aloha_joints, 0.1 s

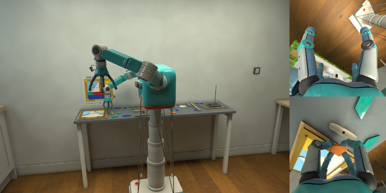R joints 39 74 -62 87 81 -66 -60, 416 -492 69, -1 -1 -100, 14 99 -1, 32, tips 0 -21 122, 19 0 122, 0 24 122, -24 0 123. L joints 92 92 -62 99 -68 110 -57, 390 429 485, 0 0 -100, 0 -100 0, 126, tips 0 73 123, 73 0 123, 0 -73 123, -73 0 123. Torso joints 550. Base. Camera 306 1596 738, -13 -96 -26, -99 14 -2
[1.599, 1.600, -1.087, 1.733, -1.188, 1.919, -0.991, 1.00, 0.000, 0.073, 0.123, 0.073, 0.000, 0.123, 0.000, -0.073, 0.123, -0.073, 0.000, 0.123, 0.682, 1.288, -1.090, 1.517, 1.410, -1.145, -1.047, 0.25, 0.000, -0.021, 0.122, 0.019, 0.000, 0.122, 0.000, 0.024, 0.122, -0.024, 0.000, 0.123, 0.550, 0.000, 0.000, 0.000]

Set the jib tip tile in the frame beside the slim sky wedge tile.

[1.600, 1.606, -1.085, 1.741, -1.184, 1.919, -0.988, 1.00, 0.000, 0.073, 0.123, 0.073, 0.000, 0.123, 0.000, -0.073, 0.123, -0.073, 0.000, 0.123, 0.679, 1.295, -1.089, 1.527, 1.409, -1.142, -1.044, 0.13, 0.000, -0.013, 0.119, 0.009, 0.001, 0.118, -0.001, 0.010, 0.117, -0.008, 0.001, 0.116, 0.550, 0.056, 0.001, -0.016]
